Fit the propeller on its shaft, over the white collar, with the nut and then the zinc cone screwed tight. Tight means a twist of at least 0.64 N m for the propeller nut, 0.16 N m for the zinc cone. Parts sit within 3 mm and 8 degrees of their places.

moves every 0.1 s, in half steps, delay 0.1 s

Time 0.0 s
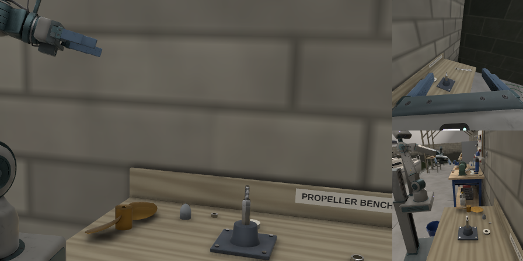C509 R445501542596527504509483402110e379465456

hold
R507508504
R518520510500500503497
R536540521501500507500
R553558533503502509495
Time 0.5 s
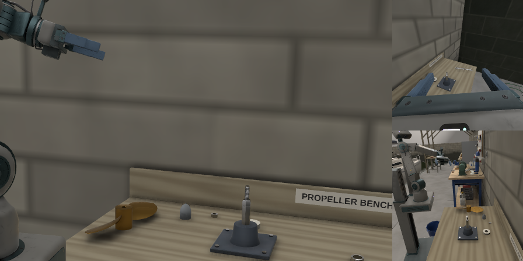C509 R447504544596528504509483402110e380464457

R563572540503502511500
R568578543503500511500
R570578541503500511500
R568578543503500511495
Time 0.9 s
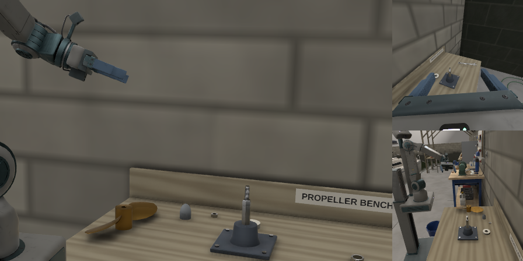C509 R461520552593536503509486401105e389460471

R570578544503500511500
R568578543504500513500
R568578540504500513500
R568578543503500511495
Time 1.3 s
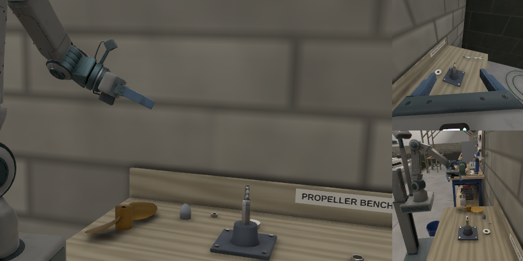C509 R476537561590544503509489401100e404460488

R568580543503500511500
R568578543503500511500
R567576541503500511500
R567578541503500511496e576540554
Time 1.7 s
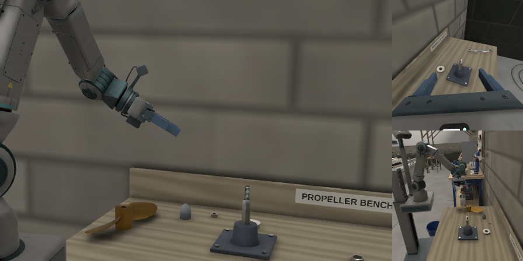C509 R491554570585552503509491401095e420465504

R568578543503500511500
R568576543503500511500
R565576543504498513500
R565576543504498513495
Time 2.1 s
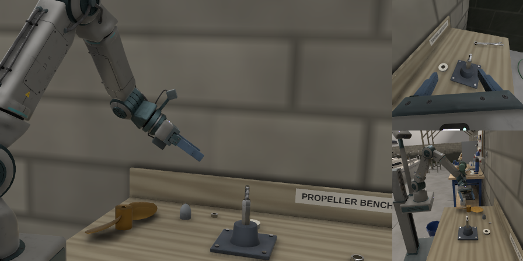C509 R505571580580559504509493401091e436475516

R568576540503500511500
R568576543503500511500
R567576544503498511500e566572531
R567576541503498511496
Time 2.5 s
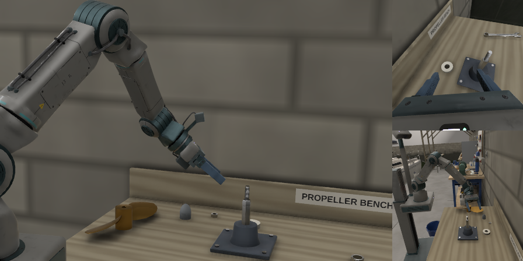C509 R520588589575567505510496401086e449489525

R568576540503500511500
R565576543503500511500
R558566538503498511500
R547552532503498509500
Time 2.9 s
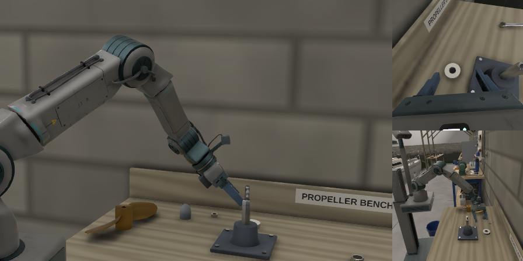C509 R534605598568573506510498401082e462507532

R532534522503500506500
R517518515
R508506506
R501500501500498500500
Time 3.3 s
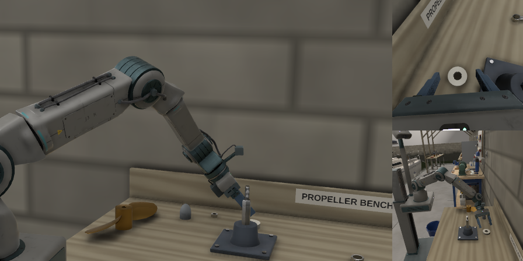C509 R541611602565575507510500401082e468519534

hold
hold
R501502501500498500500
R506514503500488500500
R511526503500478500500
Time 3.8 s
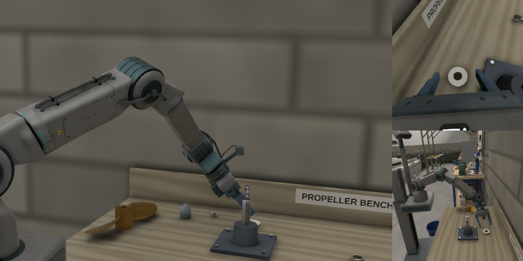C509 R541611602565575507511500401082e468519534

R514536503500476500500e520518486
R511540506500480500500e522526488
R506536503e511522497
R501526501501496501500
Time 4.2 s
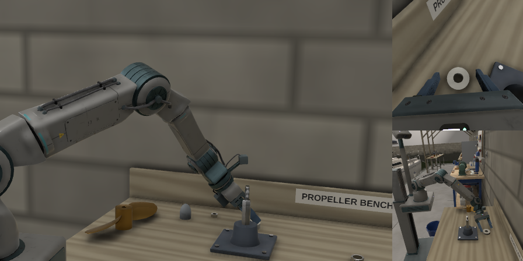C509 R543619603563575517527499404082e471522532

R499512501
R500504500500500500500
R500500500
hold
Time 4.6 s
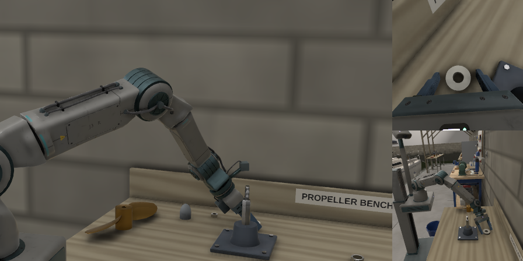C509 R544622603563576519528500404082e472525532

R500500500500500500460
R500500500500500500460
R500500500500500500460
R500500500500500500490
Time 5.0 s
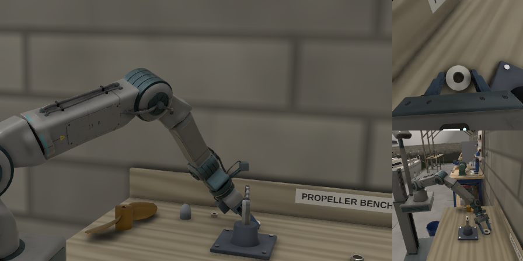C509 R544622603563576519528500404055e472525533

R500496500500500500490
R500478500500502500490
R500454497
R499428496500504500500
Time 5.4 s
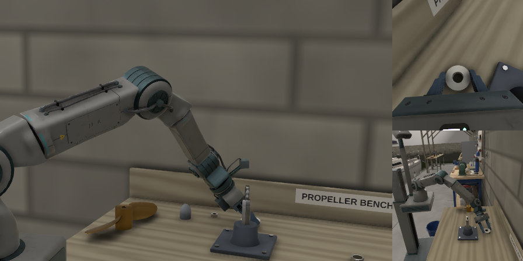C509 R544619604563576518528500404054e472524532

R499410496500504500500
R497402491500506500500
R498402483500506500500e488442467
R495402472500506500500e487440460
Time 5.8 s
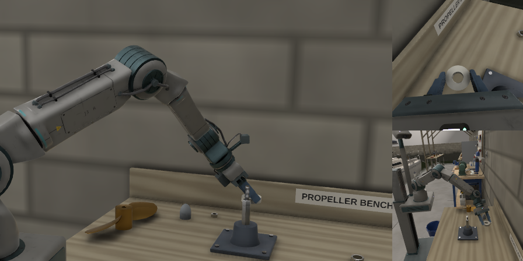C509 R543600602564575516524500403054e469512528

R493408460500506500500
R487418446500506500500
R482430434
R481450419500504500500
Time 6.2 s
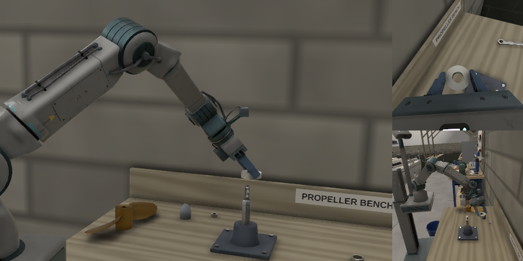C509 R541581592565575514520500402054e465498519

R480470412499506501500
R480486417499506501500
R483496430e480466461
R489504450500502500500
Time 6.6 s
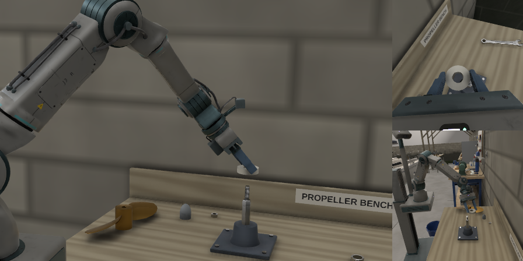C509 R536575574565575511517500401054e457485508

R494508470
R497506489500502500500
hold
hold
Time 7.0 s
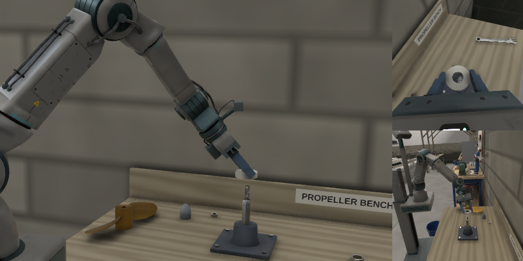C509 R535576568565575511516500401054e456482504

R503518497499500501500
R504536493
R504544496499500501500
R501542499
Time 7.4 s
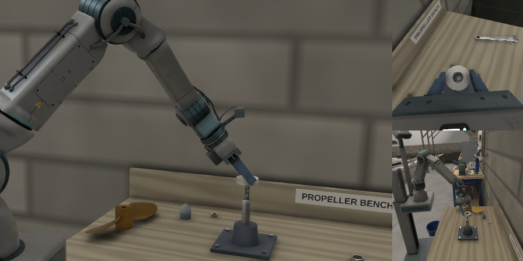C509 R536582567564576510516500401054e457483505

R499540499
R499536499
R500530500
R500526500
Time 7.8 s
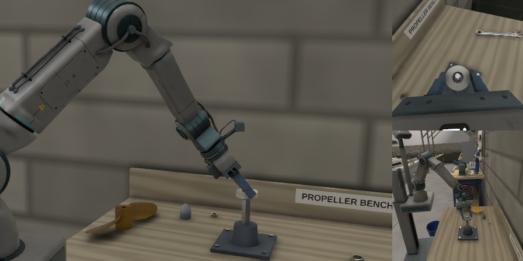C509 R536590567564576510516499401054e460487508

R500528500e514516503
R500536500
R500544500
R499546501
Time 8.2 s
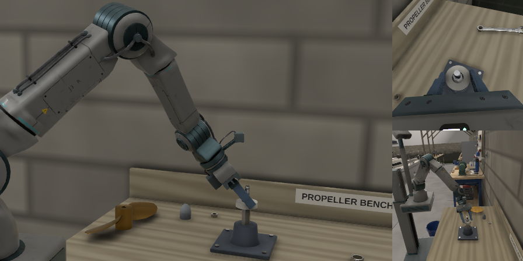C509 R536597567564576509516499401054e463491510

R500544500
R500540500
R499530501
R499520501
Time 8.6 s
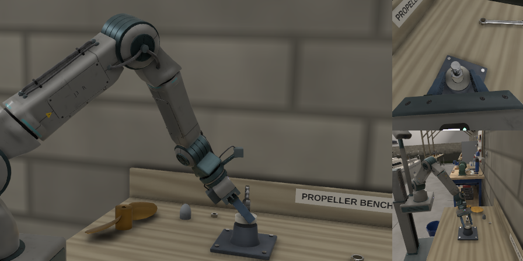C509 R536606567564576509516499401054e466496513

hold
hold
R500504500501500501520
hold
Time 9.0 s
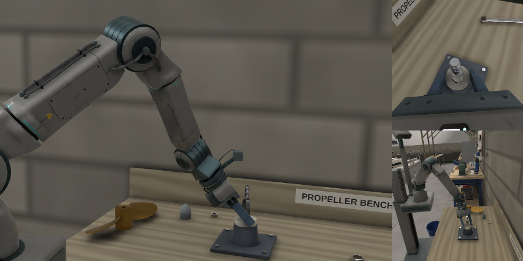C509 R536607567564576510515500401054e467497514

R500504500
hold
hold
hold
R479486495
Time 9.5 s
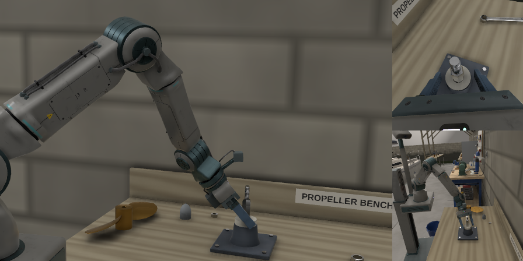C509 R536608567564576510515500401074e467497514

R453472495500498500500
R428460500500496500500e464454488
R409462506499494501500e456452489
R400472520499490501500e455458499
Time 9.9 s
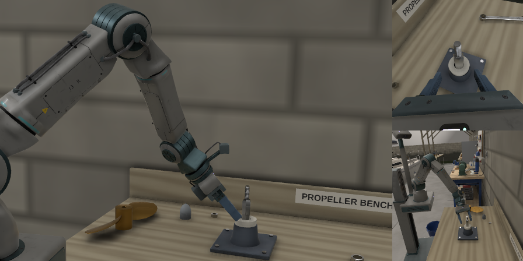C509 R524602567564576511517500402074e462491512

R396486533499484501500e459470506
R396494541500482503500e464478512
R396498544498480504497e467482515
R396498544498480504500e470486518
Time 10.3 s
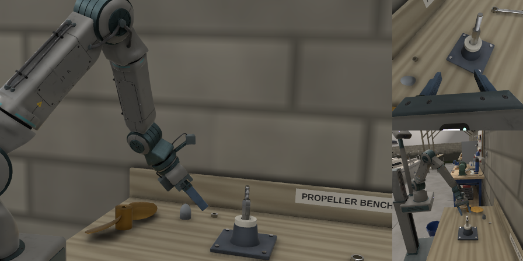C509 R502599574561577518529500404074e453484513

R396500544500480503500e470488518
R396500544500480503500e470492520
R396500544498480504500e471494522
R396498544498480504500e471494522
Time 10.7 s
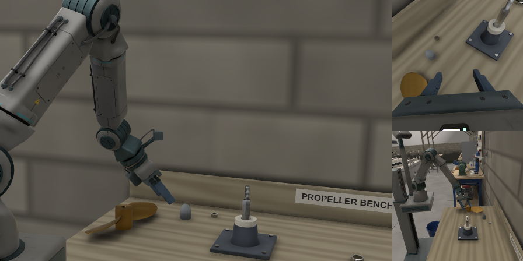C509 R479599583556579526543500410071e446481517

R397498543498480504500e473498523
R404498539500482503500e475500523
R414500535499484501500e477502522
R439500525499488501500
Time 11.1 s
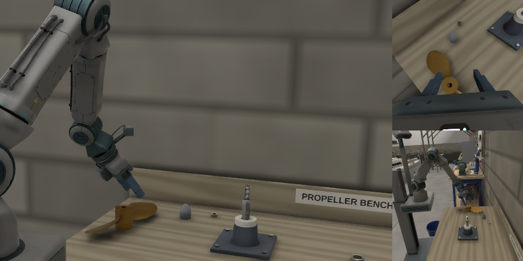C509 R458599592550580533555500417071e440480522

R464500515
R486500505501498501500
hold
R500500500
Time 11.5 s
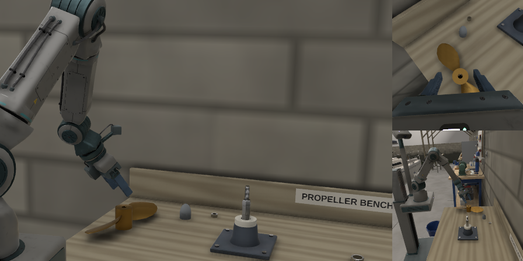C509 R451599595548581535559500419071e437481525

hold
R501502501
R506516500
R511532500
R513544502
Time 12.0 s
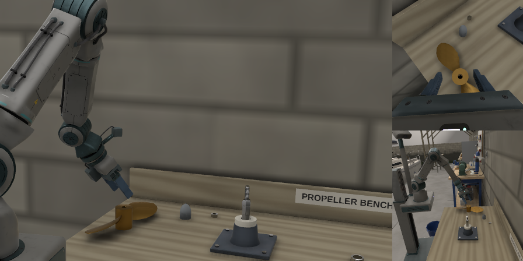C509 R452601595548581535559500419071e438482525

R511548500
R506546500
R503540500
R500530500
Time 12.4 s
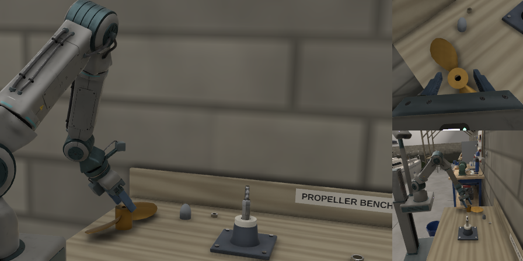C509 R454611595548581535559500419071e443488531

R500520500
R500510500
hold
hold
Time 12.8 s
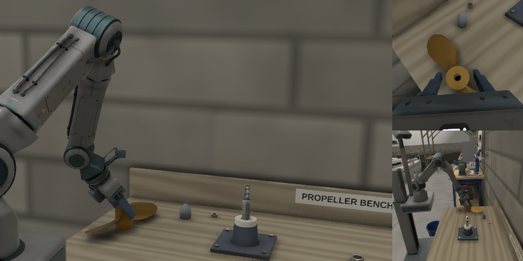C509 R454615595548581535559500419071e445492534

R499500499
R499500499500500500460
R500500500500500500460
R500500500500500500460e507502499
R500500500500500500490
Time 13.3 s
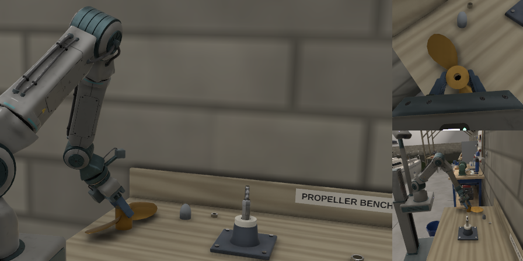C509 R453615595548581535559500419047e445492534

R500496500500500500490
R500478500500502500490
R501452499500504500500
R506416500501506499500
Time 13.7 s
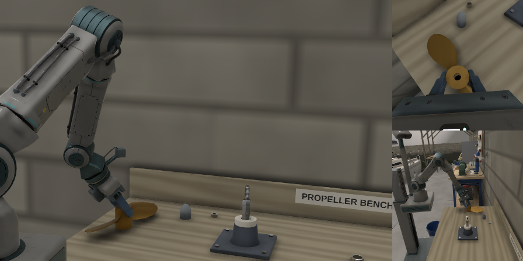C509 R454613595547581534558500419048e445492533

R509386495501508499500
R526384489501510499500e464436430
R546396481503510497500e476450429
R569416474503510497500e482464437
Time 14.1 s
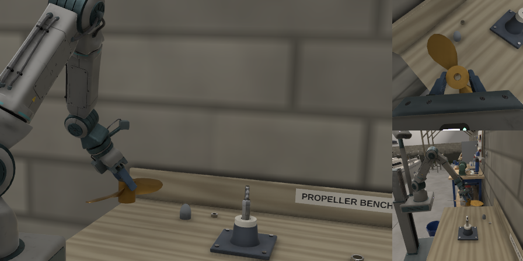C509 R457593593549582530553500415048e437479522

R583430471503510497500e489472447
R590446467500510497500e498482458
R594456463500510497500e504490463
R594460463501510499500e508494465
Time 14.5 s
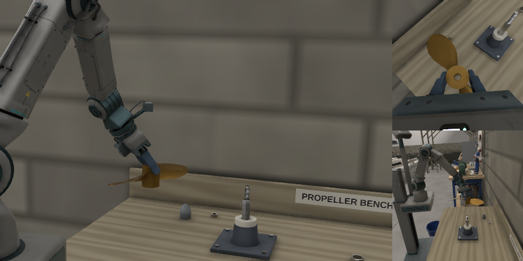C509 R475581587552581527547499411048e436472510

R594458463501508499500e511496468
R594460463501508499500
R592462463501510499500
R592460463501510499500
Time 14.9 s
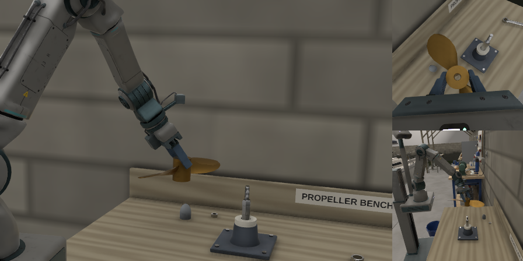C509 R496574579553581524541500409048e439472503

R590460464501508499500
R583464465500508497500
R573468469500508497500
R550474480501506499500
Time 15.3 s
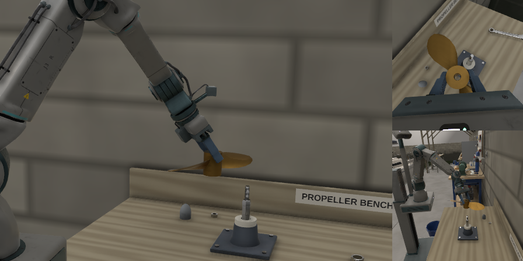C509 R515568572555581520535500406048e444473498

R529480487
R509486495
hold
hold
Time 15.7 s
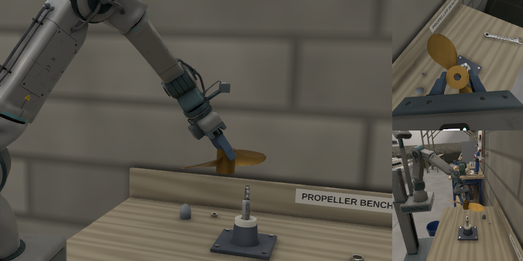C509 R522566570555581519533500406048e447474496

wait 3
R494490497
hold
hold
R497490500
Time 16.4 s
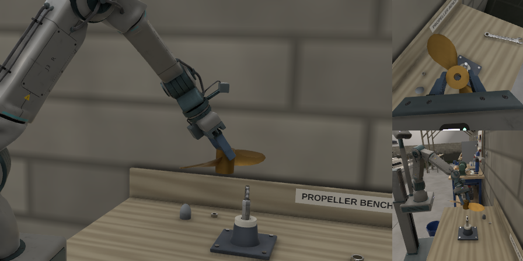C509 R521566570555581519533500406048e447474496

hold
R496490498
R507492496500500497500
R528494492
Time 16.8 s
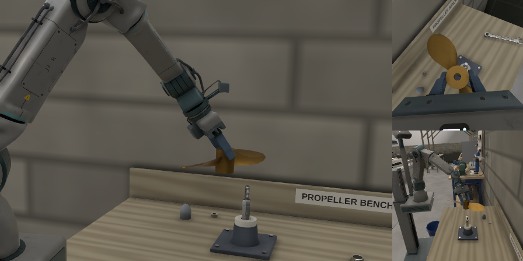C509 R521566570555581519533500406048e447474496

R546498490
R557498487500502497500e538522494
R550504489e535522497
R534514492500500497500e525520503
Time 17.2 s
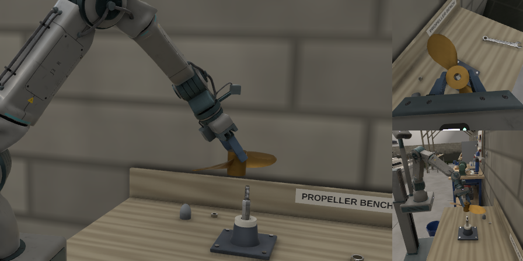C509 R530567568556581519533499405048e453477495

R516524496e518516510
R501528499e511512514
R496532498e509510516
R494532497e508510517
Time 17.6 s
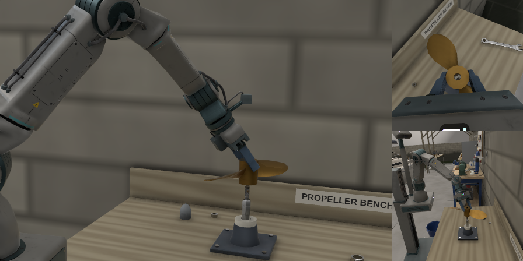C509 R536573567557580519532499405048e457481497

R494530497
R494524500
R496516498
R496514498
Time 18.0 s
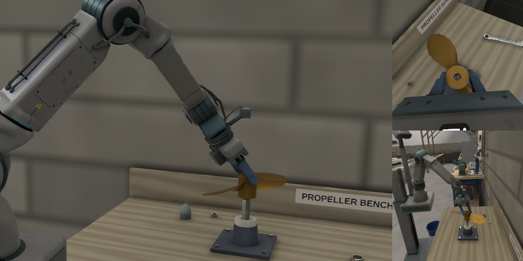C509 R536582568557580519533499405048e459484500

R497518497
R496528498
R496534498
R496534498
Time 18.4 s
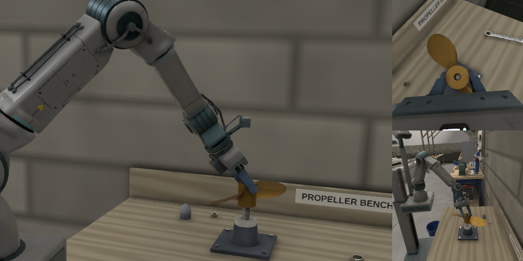C509 R536588568557580519533499405048e461486503

R496526498
R496516498
R496506498
hold
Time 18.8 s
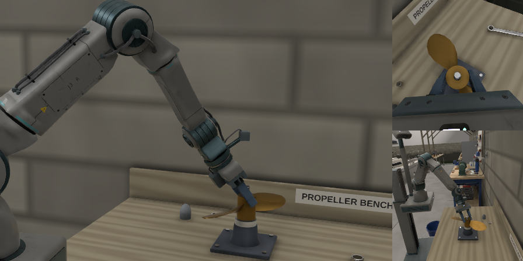C509 R536596567557580519532499405048e463489506

hold
R497504500500498500516
hold
R499502499
